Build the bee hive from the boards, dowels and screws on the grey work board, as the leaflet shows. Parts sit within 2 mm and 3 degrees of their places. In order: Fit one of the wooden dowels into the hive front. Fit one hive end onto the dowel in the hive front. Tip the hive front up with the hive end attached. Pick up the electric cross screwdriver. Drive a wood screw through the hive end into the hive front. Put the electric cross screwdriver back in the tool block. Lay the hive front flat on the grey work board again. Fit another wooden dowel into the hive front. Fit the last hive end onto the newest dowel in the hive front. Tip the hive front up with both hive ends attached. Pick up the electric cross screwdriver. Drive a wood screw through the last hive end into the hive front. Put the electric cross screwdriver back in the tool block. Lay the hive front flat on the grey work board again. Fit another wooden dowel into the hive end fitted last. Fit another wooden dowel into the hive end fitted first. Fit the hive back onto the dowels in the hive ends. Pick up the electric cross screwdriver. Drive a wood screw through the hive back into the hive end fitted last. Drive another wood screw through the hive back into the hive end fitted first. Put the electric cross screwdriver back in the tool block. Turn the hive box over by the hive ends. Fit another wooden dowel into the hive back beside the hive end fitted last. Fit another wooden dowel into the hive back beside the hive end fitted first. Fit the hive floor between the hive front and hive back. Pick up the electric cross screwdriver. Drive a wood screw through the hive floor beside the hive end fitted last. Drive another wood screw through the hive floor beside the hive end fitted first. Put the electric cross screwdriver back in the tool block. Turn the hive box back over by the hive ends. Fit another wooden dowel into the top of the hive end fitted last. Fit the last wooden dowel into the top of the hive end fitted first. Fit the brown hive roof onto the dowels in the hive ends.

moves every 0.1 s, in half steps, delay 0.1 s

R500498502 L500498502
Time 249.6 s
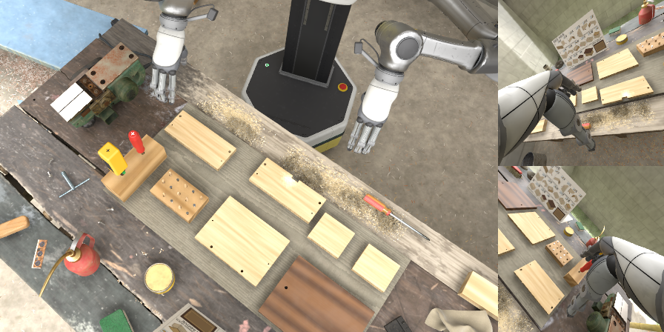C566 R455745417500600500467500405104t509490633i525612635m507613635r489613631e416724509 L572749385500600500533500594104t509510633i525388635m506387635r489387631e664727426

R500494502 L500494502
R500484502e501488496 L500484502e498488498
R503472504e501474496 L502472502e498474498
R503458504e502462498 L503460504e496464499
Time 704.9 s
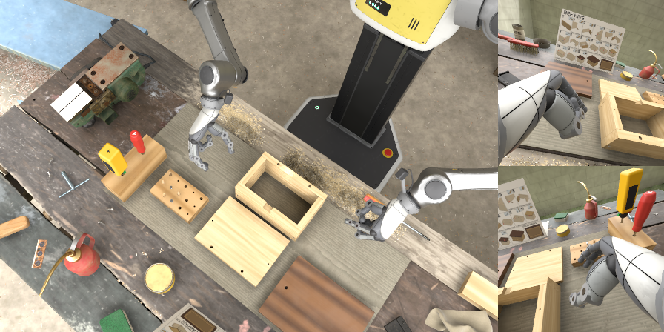C566 R477788379541578453414516451061t512511634i526590635m507587635r489543572e464728502 L571787335434572523532499595000t522452587i519448634m506453581r489457572e698732354

R449498466527474535500t502511501i500489500m500489500 L522486497465524482500
R449500466525474535500t502510501i500489500m500489500 L520488497465524482500
R451500466525474535500t501509500i500489500m500489500 L520488501465524480500e499456480
R451500466525474535500t502509500i500489500m500490500 L520488501465524480500e499454480
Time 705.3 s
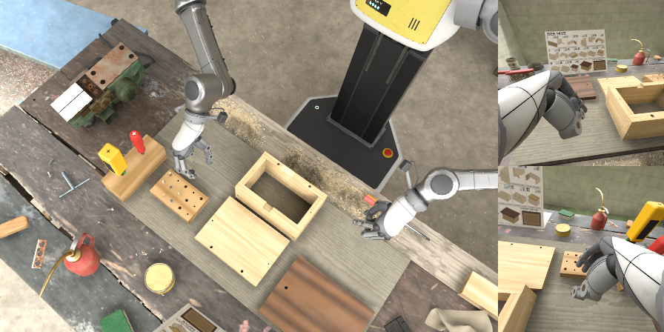C566 R465789372526594477423506436034t514524634i526576635m507573635r489543572e461717487 L576785334449585512550518585000t522452587i519448634m506453581r489457572e699723350

R451500466525474535500t502510500i500490500m500495500 L522488499465524482500
R453504468523474535500t501509500i500495500m500496500 L522490499465524482500
R464520474518480528500t501503500i500496500 L520488501465524482500
R473536481513486521500i500499500m500499500 L520490501467524482500
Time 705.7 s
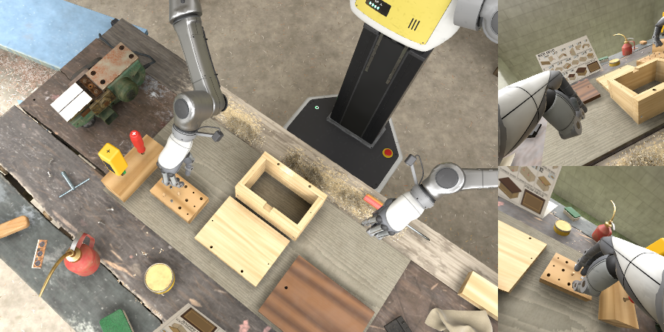C566 R454792366505600497435501424017t516534634i526567635m507566636r489543572e462713473 L581784333462592496567530568000t522452587i519448634m506453581r489457572e700716349

R487534492508492511500t500505499i499496499m500497499r500500499 L514492502476518487500
R496524501t500501500i500499500m500500499r500501500e508510483 L508494503487510492500
Rt500502500i500499500m500499500 L504496503496504497500
Ri500501500m500501500
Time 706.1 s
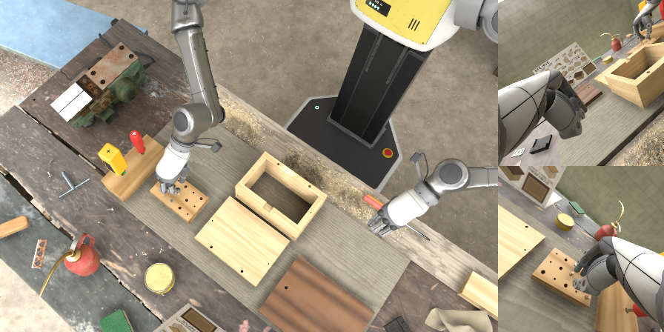C566 R452797365501600500438501421013t516536634i525565635m507565635r489544571e464714469 L583783332468594488575533557000t522452587i519448634m506453581r489457572e701713348

Ri500501500
R500500502m500501500r500499500
R500502500
R501506490498500502500
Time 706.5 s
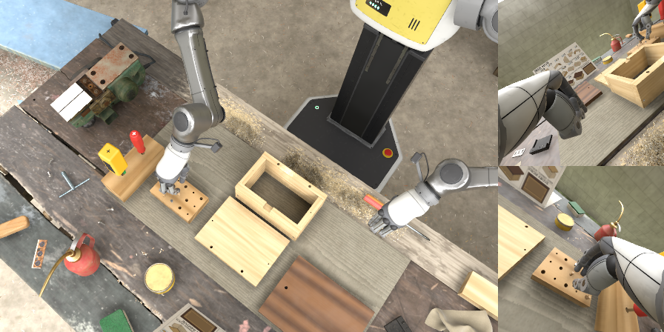C566 R452798365501600500438500421014t516536634i525566635m507566635r489543572e464715469 L584783332468594488575533557000t522452587i519448634m506453581r489457572e701712348

R499514480
R500520484
R501520494
R502518502
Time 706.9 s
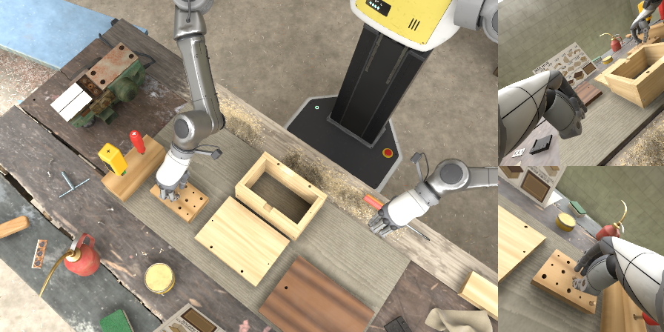C566 R452802361500600500438500421014t516536634i525566635m507566635r489543572e466718465 L583783332468594488575533557000t522452587i519448634m506453581r489457572e701712348

R501516504
hold
hold
R500500502
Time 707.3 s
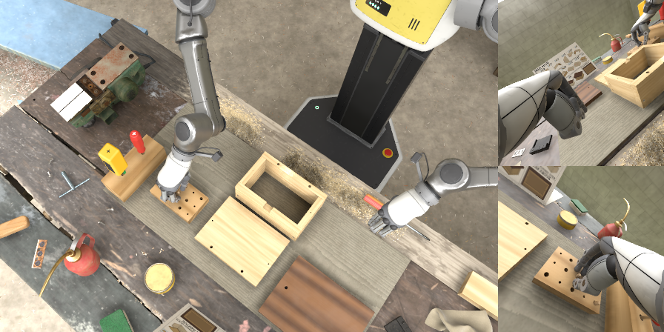C566 R452804361500600500438499421014t516536634i525566635m507566635r489543572e467720465 L584783332468594488575533557000t522452587i519448634m506453581r489457572e701712348

hold
Rt500501500i500499500m500499500
Rt501504500i500495500m500496500
hold
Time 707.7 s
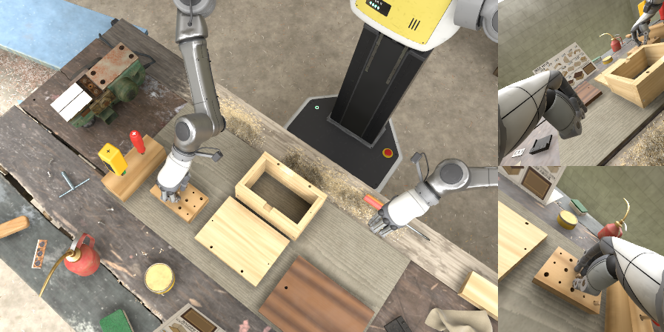C566 R452804361500600500438499421012t516536634i525564635m507565635r489543572e467720465 L584783332468594488575533557000t522452587i519448634m506453581r489457572e701712348

Rt501505500i500495500m500496500
Rt501505500i500495500m500495500
Ri500495500
Rt501505500i500495500m500495500
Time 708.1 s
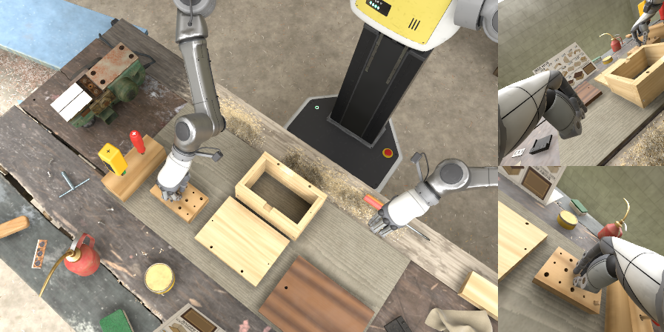C566 R452804361500600500438499421003t517540635i526559636m507560635r489543572e467720465 L584783332468594488575533557000t522452587i519448634m506453581r489457572e701712348

Rt501506500m500496500
Rt500503499i500499499m500499499
Rt500504498i499499499r500501498
R498500502r500500497
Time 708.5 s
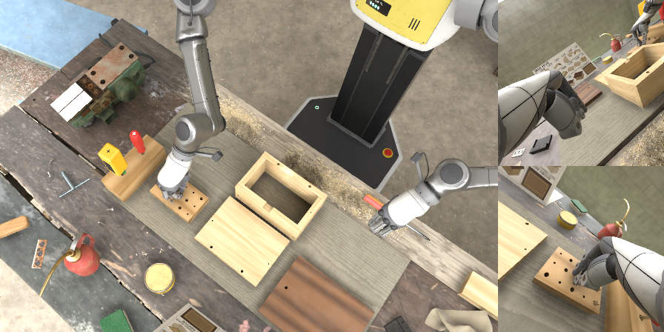C566 R452804361500600500438499421000t517541635i526556635m507558635r489543571e467720465 L584783332468594488575533557000t522452587i519448634m506453581r489457572e701712348

R500486502t501505499i499497500m500498500
R502470502r500500498 L500498502
R508456503
R517446504e490464499
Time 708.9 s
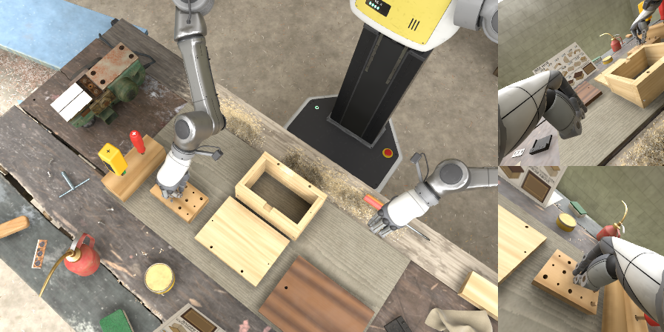C566 R452800361499600499438499421000t517542635i525556636m507558636r489543568e466718466 L583783332468594488575533557000t522452587i519448634m506453581r489457572e701712348

R537432503500498500500
R557422503
R575430502502496500500
R585442501502494500500
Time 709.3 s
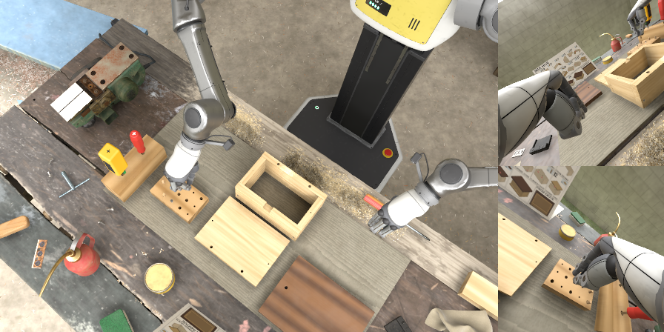C566 R461785361499600499439499421000t517542635i525556636m507558636r489544568e463710467 L583783332468594488575533557000t522452587i519448634m506453581r489457572e701712348

R597462501502494500500e503484479
R603482503502494498500e509496473
R607494502502494498500e514508466
R607496502502494500500e517516463
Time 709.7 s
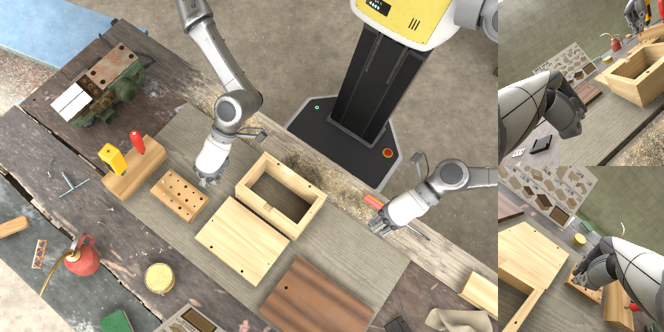C566 R485779362499600500443499418000t517542635i525556636m507558636r489544568e464707463 L584783332468594488575533557000t522452587i519448634m506453581r489457572e701712348

R605498502500494500500e521518459
R605500502500494498500e523516457
R605500502502494500500
R605500504502494500500
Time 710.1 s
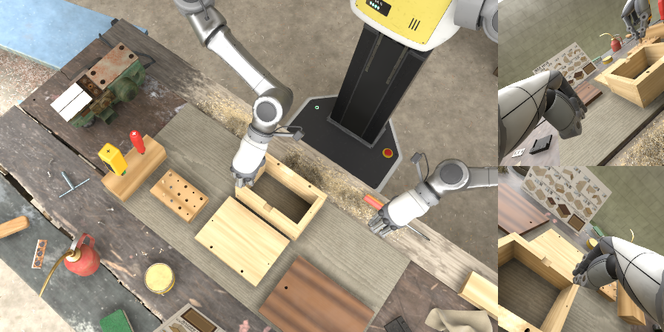C566 R508779362499600500446499416000t517542635i525556636m507558636r489544568e469711454 L584783332468594488575533557000t522452587i519448634m506453581r489457572e701712348

R603500505500494500500
R603500503500494498500e537516447
R603500503502494498500
R601500503502494500500
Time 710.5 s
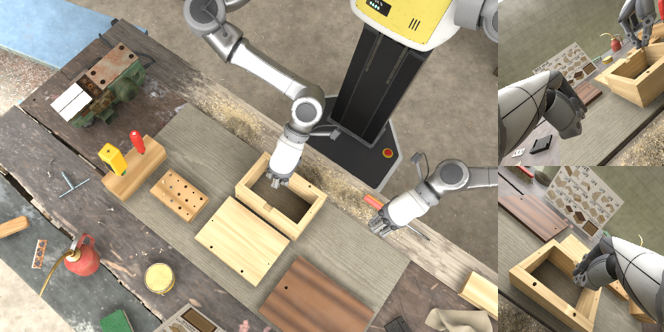C566 R531779362500600500450500413000t517542635i525556636m507558636r489544568e477716442 L584783332468594488575533557000t522452587i519448634m506453581r489457572e701712348

R585510505500494500500
R563520504500496500500
R533522504
R510516503
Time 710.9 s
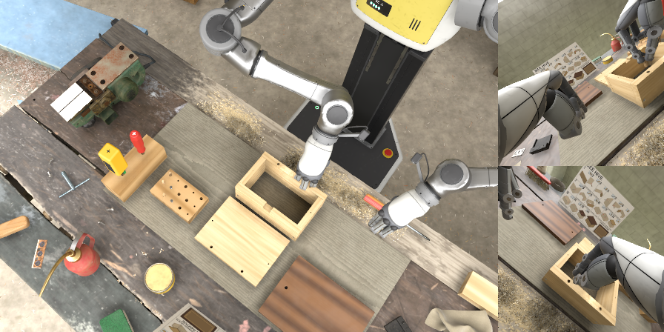C566 R545783362499600501453500412000t517542635i525556636m507558636r489544568e485721436 L584783332468594488575533557000t522452587i519448634m506453581r489457572e701712348

R500508502
R498502502
hold
hold
hold
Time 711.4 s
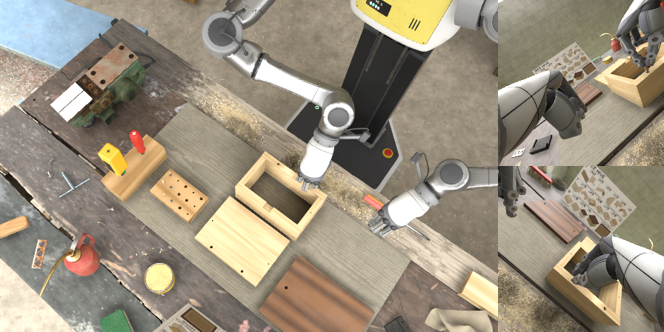C566 R545784362500600501453500412000t517542635i525556636m507558636r489544568e485722436 L584783332468594488575533557000t522452587i519448634m506453581r489457572e701712348

hold
R499498504
hold
R499498504
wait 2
R501500504
R501502504
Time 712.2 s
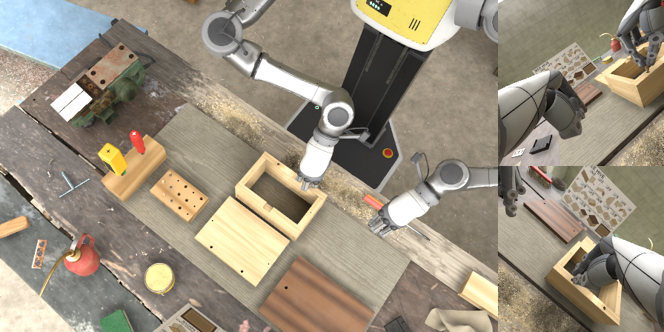C566 R545784362500600501453500412000t517542635i525556636m507558636r489544568e485722436 L584783332468594488575533557000t522452587i519448634m506453581r489457572e701712348

R501502504e500496498
R501502504
R501502504
R500504502
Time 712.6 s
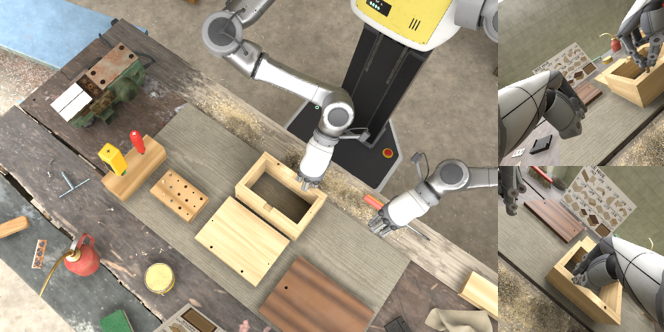C566 R545785362500600501453500412000t517542635i525556636m507558636r489544568e485722436 L584783332468594488575533557000t522452587i519448634m506453581r489457572e701712348

R498504502
hold
R499502504
R499504504
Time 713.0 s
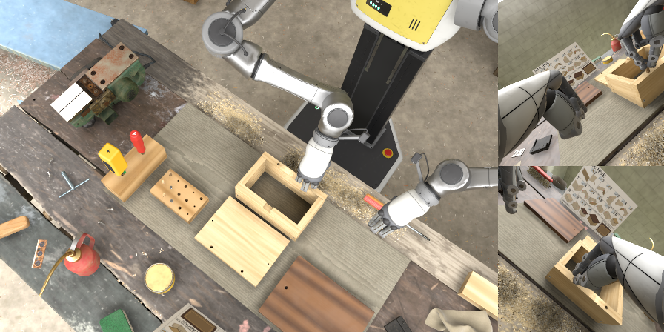C566 R545786362500600501453500412000t517542635i525556636m507558636r489544568e485723436 L584783332468594488575533557000t522452587i519448634m506453581r489457572e701712348

hold
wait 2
Rt500499500i500501500m500500501
Rm500501500
Rm500500499
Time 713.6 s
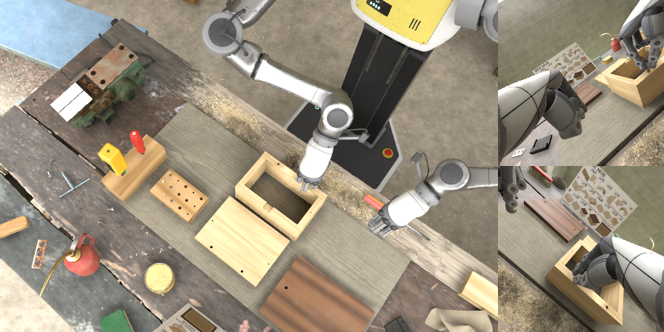C566 R545786362500600500453500412000t517542635i526556636m507557636r489544568e485723436 L584783332468594488575533557000t522452587i519448634m506453581r489457572e701712348

Ri500501500m500500499
Rt500499500i500501500
hold
Ri500501500
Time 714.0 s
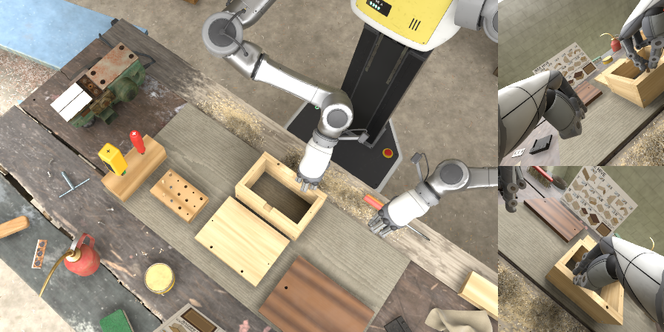C566 R545786362500600501453500412000t517541635i526558636m507558635r489544568e485723436 L584783332468594488575533557000t522452587i519448634m506453581r489457572e701712348

Ri500501500
R500498502
Ri500501500
Ri500501500
hold
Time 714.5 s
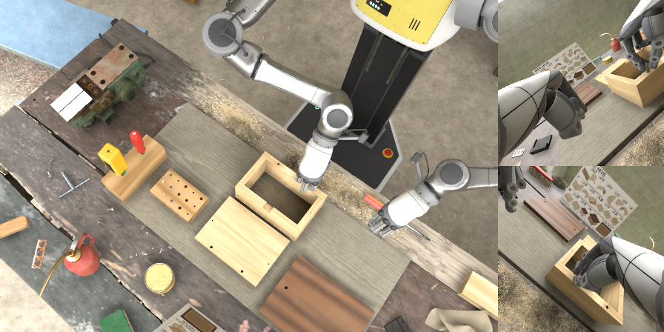C566 R545786362500600501453500412002t517540635i526560636m507558635r489544568e485723436 L584783332468594488575533557000t522452587i519448634m506453581r489457572e701712348

R500496502t500501499i500500499m500502500r500500503 L495498507
R500480502t500497499i500503499m500507500 L469494526
R497462504t499495499i500506499m500510500r500500503 L442490548498500500500e446530475
R481452507t499495500 L429488560
R461452509500502500500m500503500 L425486562
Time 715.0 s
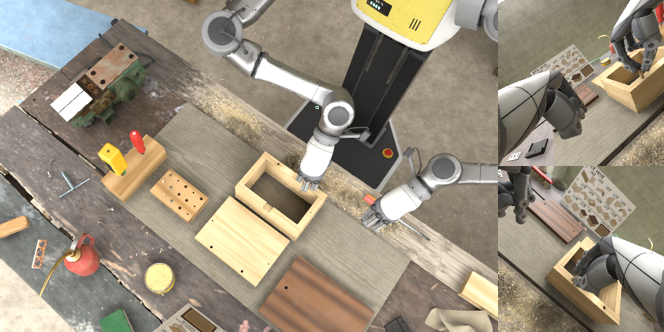C566 R545782362500600500453500412008t517539634i526562635m507564635r489544571e484721436 L577782337467594488575533557000t522452587i519448634m506453581r489457572e695716345

R431474515500504500500m500499500e459470538 L425486562
R408500520500504500500e451478557 L427488560500502498500
R398512521500504500500e450486567 L427488560
R396514520500506500500e455488568 L429488560
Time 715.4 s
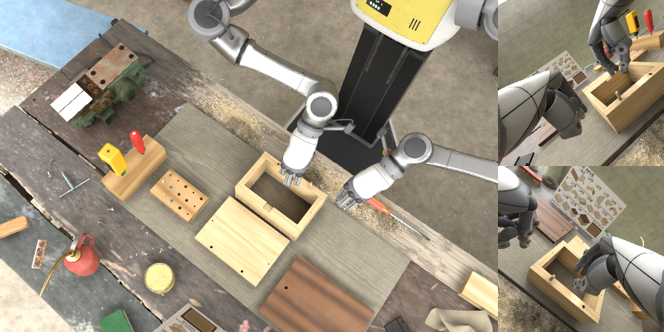C566 R531777365500600500451500413014t516536634i526566635m507566635r489544571e476715444 L561780350468594488575533557000t522452587i519448634m506453581r489457572e679726341

R396516520500506500500e460490568 L435494555498500500500
R396514522498506500500e464488567 L445502545
R398512521498504500500 L469508528
R398514519500504500500 L491510511
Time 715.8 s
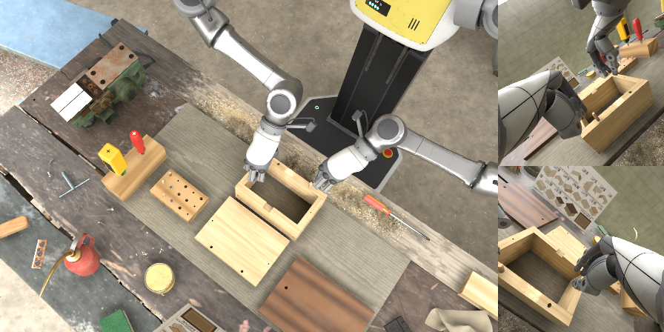C566 R508781369500600500447500415014t516536634i526566635m507566635r489544571e467712459 L547779361468594488576533556000t522452587i519448634m506453581r489457572e661735340

R400514519500506500500 L502508502
R398512519498506500500e482486549
R398514519498506500500
R398514519500506500500
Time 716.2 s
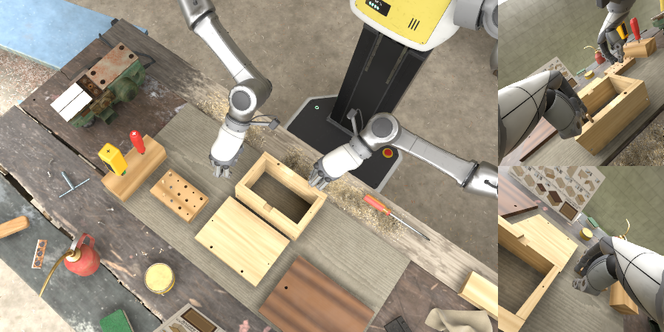C566 R486784373500600500444500417014t516536634i526566635m507566635r489544571e462710472 L546781362468594487576533556000t522452587i519448634m506453581r489457572e659737341

R398514519500506500500 L500498502
R398512519e493492527
R400514521498504502500e495492521
R402514519498506502500e496494519
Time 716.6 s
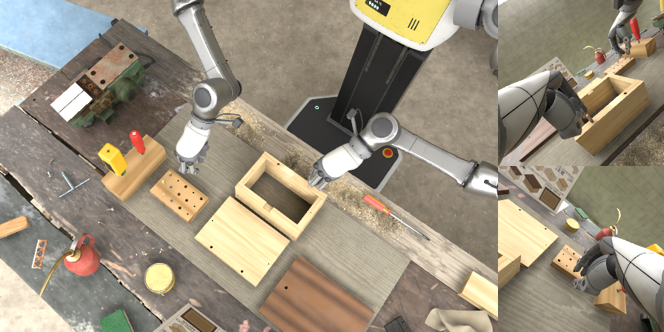C566 R463788377501600500441501419014t516536634i526566635m507566635r489544571e459707480 L545781362468594487576533556000t522452587i519448634m506453581r489457572e659737341

R423528516
R449540511498504500500
R476536505
R494522503
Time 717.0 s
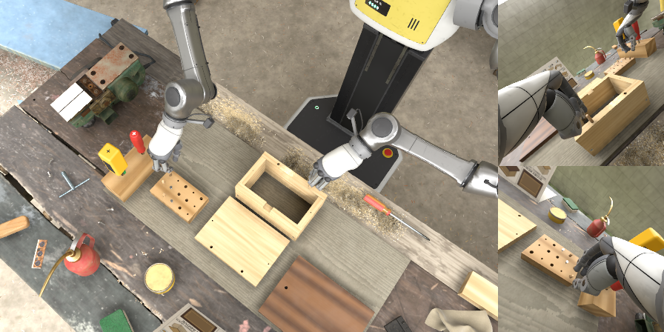C566 R445795380501600500438500421014t516536634i526566635m507566635r489544571e459710483 L545781362468594487576533556000t522452587i519448634m506453581r489457572e659737341

R502508500500500502500
hold
hold
hold
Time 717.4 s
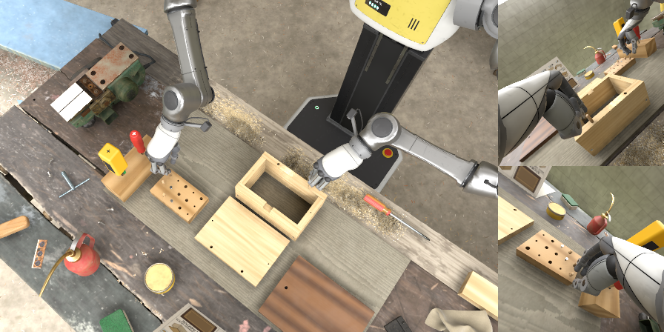C566 R444797380500600500438500421014t516536634i526566635m507566635r489544571e460711482 L546781362468594487576533556000t522452587i519448634m506453581r489457572e659737341

R502500502
hold
R504500501
hold
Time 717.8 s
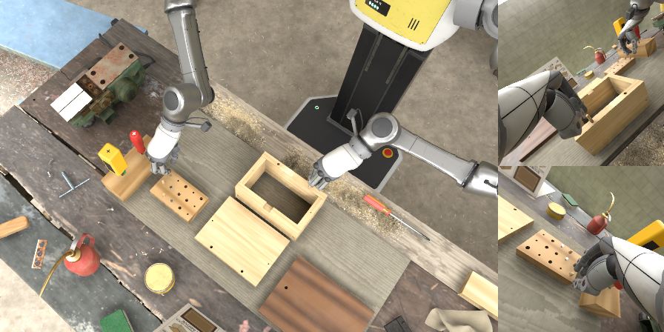C566 R444798380500600500438500421014t516536634i526566635m507566635r489544571e460711482 L546781362468594487576533556000t522452587i519448634m506453581r489457572e659737341

R504498499
hold
hold
L504508499
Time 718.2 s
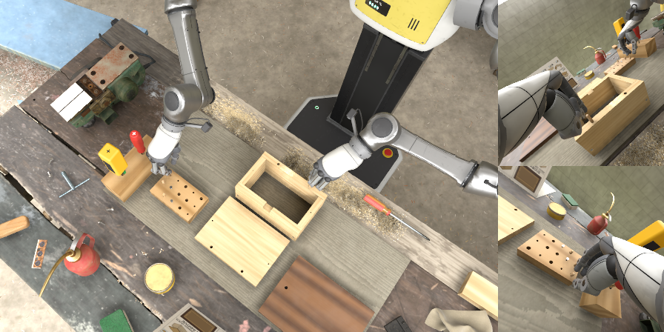C566 R445798380500600500438500421014t516536634i526566635m507566635r489544571e460712482 L546781362468594487576533556000t522452587i519448634m506453581r489457572e659737341

L504518497
L504520499e500504502
L502520500
R502498502 L502522500
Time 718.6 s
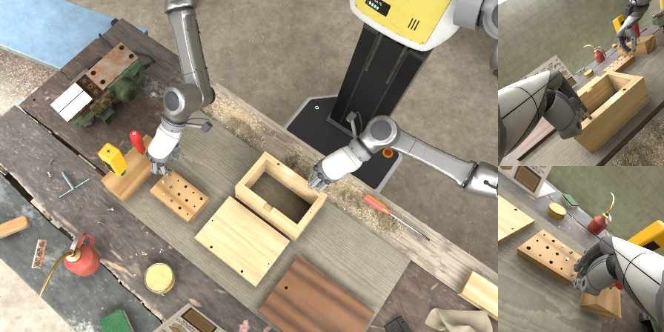C566 R445798380500600500438500421014t516536634i526566635m507566635r489544571e460712482 L546784362468594487576534556000t522452587i519448634m506453581r489457572e660738342

L502526502
L504530501
L504536499
L502540500
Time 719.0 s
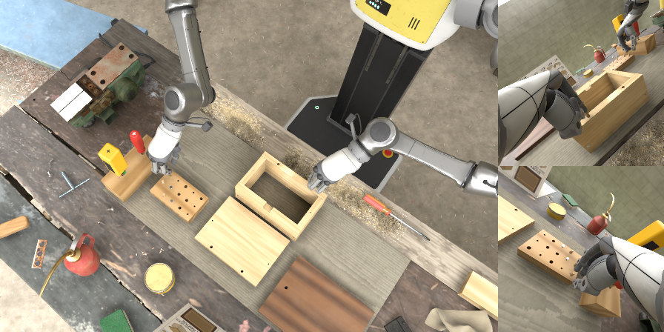C566 R445798380500600500438500421014t516536634i526566635m507566635r489544571e460712482 L546787362467593487575534556000t522452587i519448635m506453581r489457572e660740343

L502544500
L504546499
L504546499503498496500
L502536500
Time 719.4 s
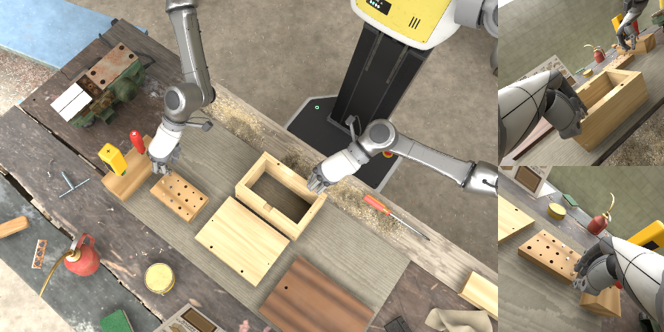C566 R445798380500600500438500421014t516536634i526566635m507566635r489544571e460712482 L546789362466593487575535556000t522452587i518448635m506453581r489457572e661742344

L502522500e494500499
L502498498501500496500e493486491
L506470497e498476486
L524446485e520458481
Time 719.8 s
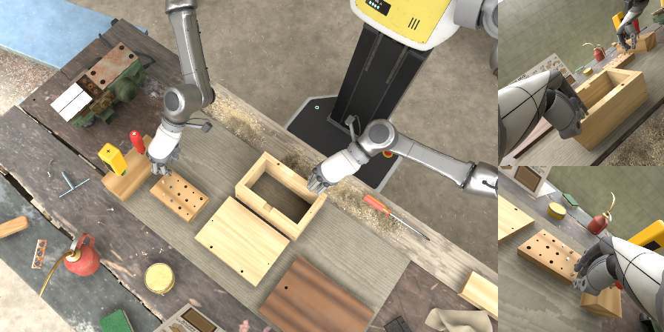C566 R445798379500600500438500421014t516536634i526566635m507566635r489544571e460712482 L546786361468594488575533557000t522452587i519448635m506453581r489457572e660739342

L543436472e544444480
L541452474e543452486
L528474482e527468492
L513490490
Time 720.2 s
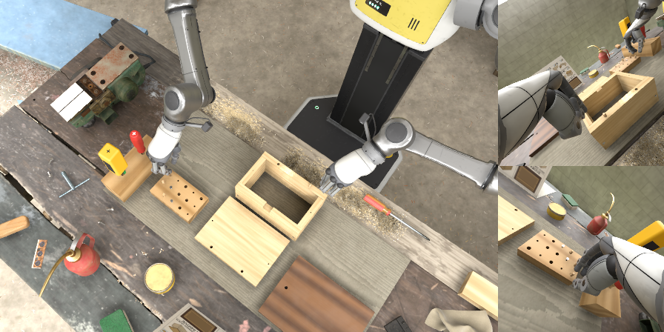C566 R445797380500600500438500421014t516536634i526566635m507566635r489544571e460712482 L553776356468594488576533557000t522452587i519448635m506453581r489457572e669729339

L504496497
hold
hold
hold
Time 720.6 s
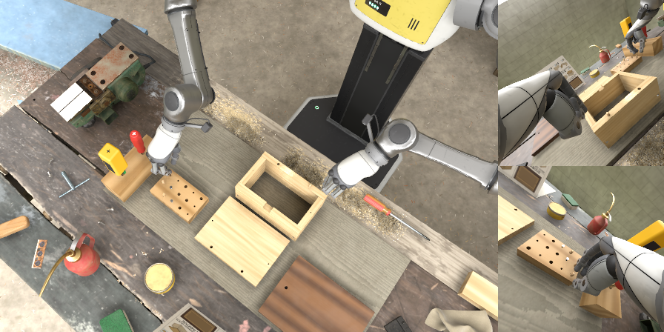C566 R445798380500600500438500421014t516536634i526566635m507566635r489544571e460712482 L554776355468594488576533557000t522452587i519448635m506453581r489457572e669729339

hold
L502500502
hold
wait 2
R501506490
